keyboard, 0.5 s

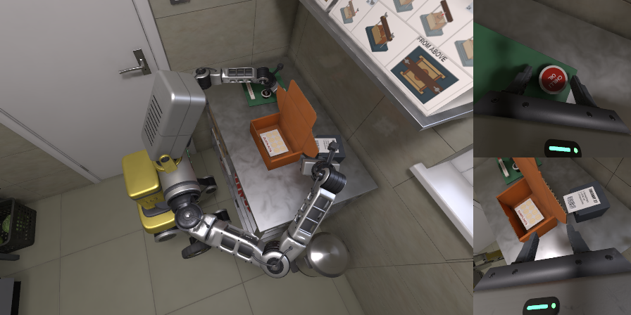R 279 726 381, 6 71 70, 100 0 -8, 56. L 247 900 902, 58 76 29, 44 0 -90, 76. Base. Camera 933, 0 88 47, 100 0 0

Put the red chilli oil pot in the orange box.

L> a2 r9 s1 x33
